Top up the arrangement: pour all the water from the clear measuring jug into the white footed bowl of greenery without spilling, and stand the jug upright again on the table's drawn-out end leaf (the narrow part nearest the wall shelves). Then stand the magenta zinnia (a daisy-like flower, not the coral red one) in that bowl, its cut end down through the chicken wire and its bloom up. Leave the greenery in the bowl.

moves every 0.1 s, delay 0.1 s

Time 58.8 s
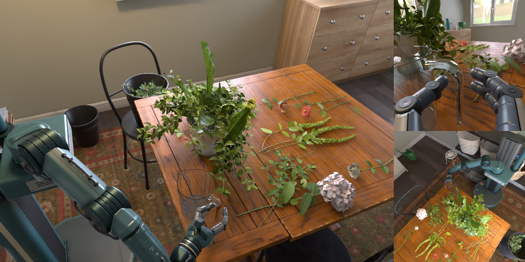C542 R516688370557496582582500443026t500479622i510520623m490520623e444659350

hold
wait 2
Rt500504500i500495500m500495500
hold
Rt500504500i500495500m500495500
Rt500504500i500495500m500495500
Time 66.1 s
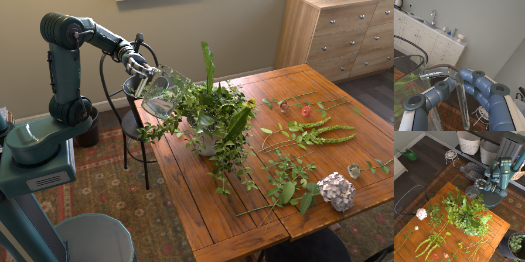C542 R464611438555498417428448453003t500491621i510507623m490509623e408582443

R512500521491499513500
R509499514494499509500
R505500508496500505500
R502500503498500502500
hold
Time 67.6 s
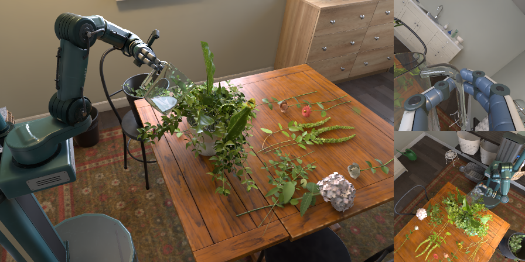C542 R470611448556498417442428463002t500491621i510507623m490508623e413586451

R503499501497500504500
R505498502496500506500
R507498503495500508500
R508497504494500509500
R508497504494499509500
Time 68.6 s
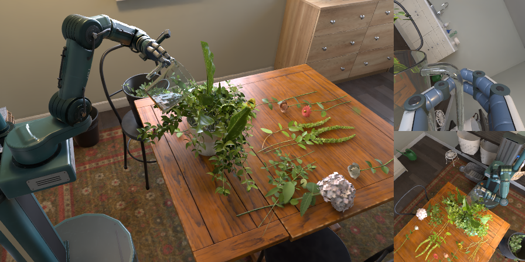C542 R477609453557497418461411476002t500491621i510507623m490508623e416588455

R504499502497499505500
R504499501497500505500
R504499501497500504500
R504499502497500504500
R504499502497500505500
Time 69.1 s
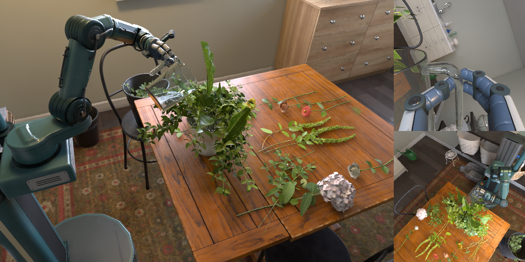C542 R480608455557497418470406482002t500491621i510507623m490508622e417589456

R504500502497500505500
R504500502497500504500
R504500502497500504500
R504500501497500504500
R504499501497500504500
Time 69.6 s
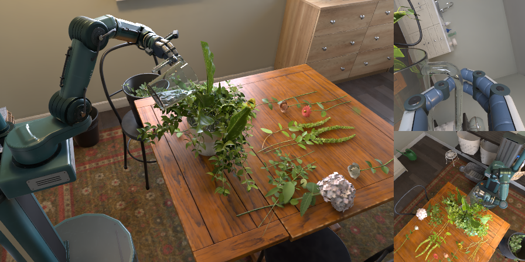C542 R482608457557497418478403487002t500491621i510507623m490507622e419591458

R505499502498500504500
R505500502498499504500
R504500502497499504500
R504499502497500504500
R504499502497500504500
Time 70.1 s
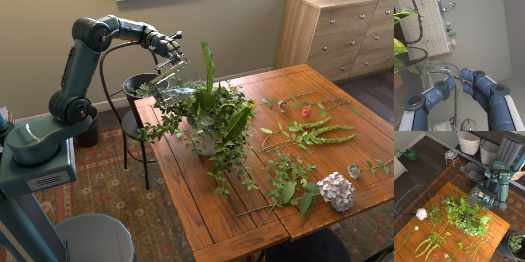C542 R485608458558498418485401492002t500490621i510507623m490507622e421592459

R504500502497500504500
R504500502497500504500
R505500502497500504500i500479488m500476485
R505500502497500504500
R505500502497500505500
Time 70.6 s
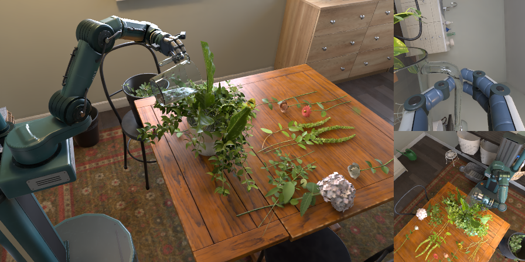C542 R488607460558498418492400498002t500490621i510507623m490507622e422594461

R506500503497499505500
R506500503497499505500
R506500502497500505500
R506500502496500505500
R507501504496500506500
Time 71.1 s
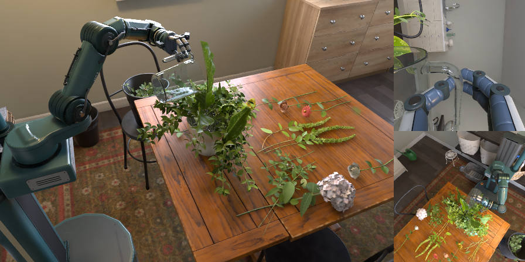C542 R492607463558498419501400503002t500490621i510507623m490507622e425597463

R508501505496500506500
R509501505495500507500
R510501505495500507500
R509501505495499507500
R507501504496499506500
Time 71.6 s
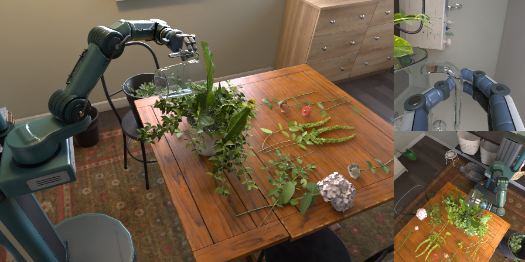C542 R497607466558498418513401511002t500491621i510507623m490507622e428602467

R505501502497500504500
R503500500498500503500
R501500499
hold
hold
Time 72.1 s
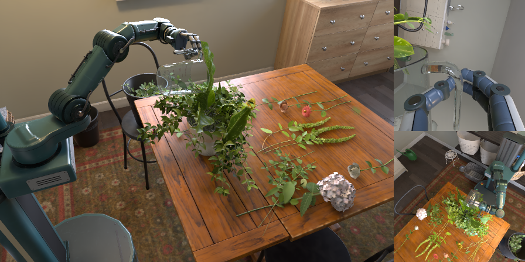C542 R500607468558499419520403516002t500491621i510507623m490507622e430606469

hold
hold
hold
Rt500524486i500478487
hold
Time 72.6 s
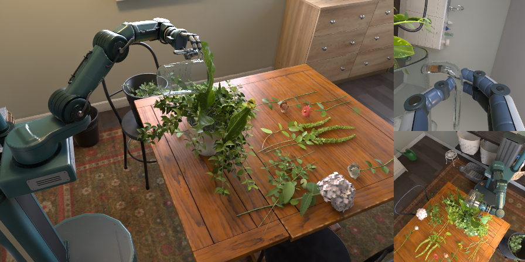C542 R500608468558499419520403516002t500491621i510507623m490507622e430606469

hold
hold
hold
hold
hold
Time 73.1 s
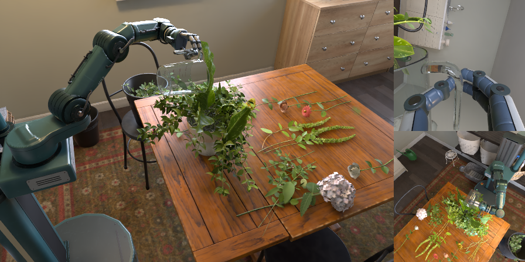C542 R500608468558499419520403516002t500490621i510507623m490507622e430606469

hold
hold
hold
hold
hold
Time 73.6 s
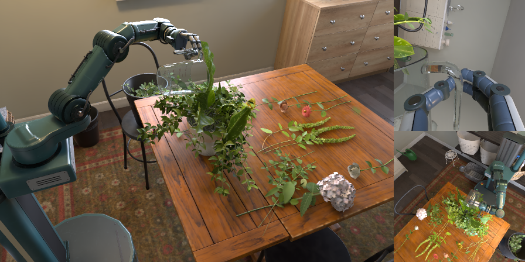C542 R500608468558499419520403516002t500490621i510507623m490507622e430606469

hold
hold
hold
hold
hold
